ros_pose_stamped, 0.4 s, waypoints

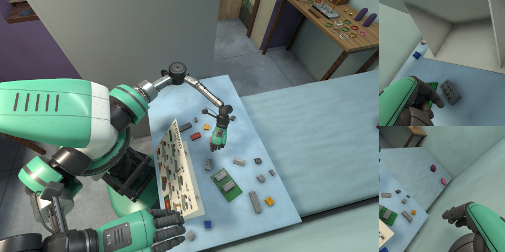R 522 -111 1257, 18 8 -98, 56 81 16, 96, tips 15 -12 123, 21 106 124, 4 106 125, -13 107 122, -28 104 102. L 471 350 805, 2 0 -100, -23 97 -1, 28, tips 15 -17 124, 15 -76 126, 6 -44 74, -10 -40 66, -22 -40 59. Base. Camera 605 -72 1697, -30 43 -85, 84 54 -3
right_pose: {position: {x: 0.5218, y: -0.1106, z: 1.2573}, orientation: {x: 0.299, y: 0.949, z: 0.063, w: 0.073}}
right_gripper: {position: 0.0960}
right_thumb: {thumb_x: 0.0149, thumb_y: -0.0120, thumb_z: 0.1231}
right_index: {index_x: 0.0211, index_y: 0.1057, index_z: 0.1242}
right_middle: {middle_x: 0.0040, middle_y: 0.1063, middle_z: 0.1253}
right_ring: {ring_x: -0.0125, ring_y: 0.1067, ring_z: 0.1216}
right_little: {little_x: -0.0282, little_y: 0.1044, little_z: 0.1022}
left_pose: {position: {x: 0.4709, y: 0.3503, z: 0.8046}, orientation: {x: -0.117, y: 0.993, z: -0.003, w: 0.009}}
left_gripper: {position: 0.0278}
left_thumb: {thumb_x: 0.0147, thumb_y: -0.0171, thumb_z: 0.1241}
left_index: {index_x: 0.0148, index_y: -0.0761, index_z: 0.1256}
left_middle: {middle_x: 0.0062, middle_y: -0.0436, middle_z: 0.0742}
left_ring: {ring_x: -0.0097, ring_y: -0.0404, ring_z: 0.0659}
left_little: {little_x: -0.0219, little_y: -0.0397, little_z: 0.0585}
base: {forward: 0.0000, left: 0.0000, turn_left: 0.000}

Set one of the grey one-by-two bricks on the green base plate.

right_pose: {position: {x: 0.5220, y: -0.1106, z: 1.2571}, orientation: {x: 0.299, y: 0.949, z: 0.063, w: 0.073}}
left_pose: {position: {x: 0.3750, y: 0.4177, z: 0.7969}, orientation: {x: 0.133, y: 0.991, z: -0.004, w: 0.003}}
left_thumb: {thumb_x: 0.0151, thumb_y: -0.0165, thumb_z: 0.1241}
left_index: {index_x: 0.0149, index_y: -0.0766, index_z: 0.1248}
left_middle: {middle_x: 0.0062, middle_y: -0.0437, middle_z: 0.0744}
left_ring: {ring_x: -0.0097, ring_y: -0.0405, ring_z: 0.0654}
left_little: {little_x: -0.0209, little_y: -0.0388, little_z: 0.0598}
